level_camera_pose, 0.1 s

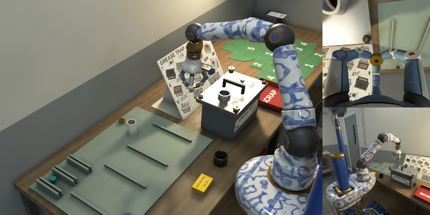R 124 839 1294, 0 100 0, -95 0 -33, 23, tips 0 -20 131, 17 10 131, -17 9 131. Base. Camera 1057, 0 59 81, 100 1 0
R531710573500600500405500467023t500500500i500500500m500500500 B500500500

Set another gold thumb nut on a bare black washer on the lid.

R534712574501600500414501449008t500506496i491495495m510495494
